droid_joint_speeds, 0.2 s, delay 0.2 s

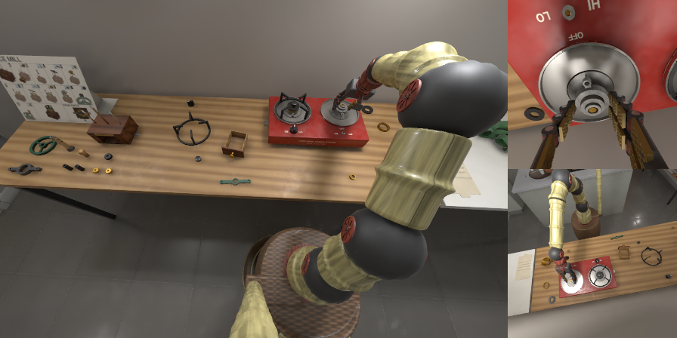R joints 18 15 26 80 11 36 -15, 731 -195 121, 41 -2 -91, 17 98 6, 56. Torso joints 112. Base. Camera 43 192 735, 47 2 -88, 5 -100 0

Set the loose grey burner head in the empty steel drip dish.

[0.00, 0.02, 0.03, 0.01, 0.02, -0.06, -0.02, 0.64, 0.000, 0.000, 0.000, 0.00]
